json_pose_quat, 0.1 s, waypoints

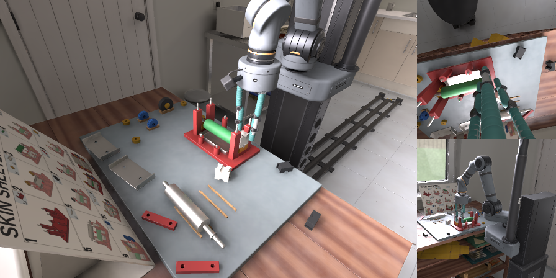R 467 149 100, 1 1 -100, -52 85 0, 38. Base. Camera 914 474 467, -54 -60 -60, -76 65 3
{"arm": {"position": [0.467, 0.149, 0.100], "rotation": [0.006, -0.271, 0.963, 0.002], "gripper": 0.038}, "base": [0.000, 0.000, 0.000]}

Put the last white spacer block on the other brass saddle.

{"arm": {"position": [0.467, 0.149, 0.106]}}
